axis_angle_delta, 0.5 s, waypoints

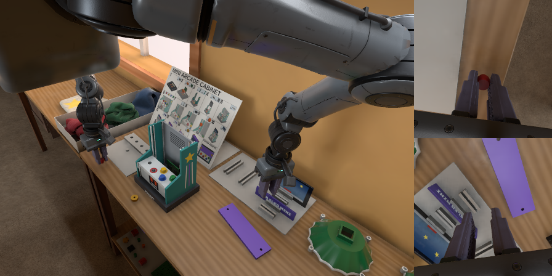R 403 -308 141, 0 0 -100, -90 44 0, 25. L 141 264 36, 0 0 -100, -100 0 0, 17. Base. Camera -122 -534 728, 58 55 -60, 71 -70 6

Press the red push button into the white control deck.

right position: 0.0 0.0 0.0
left position: -0.4 -14.2 7.1; rotation: 0.09 0.05 1.00 2.1; gripper: 0.0
base: 0.0 0.0 0.0
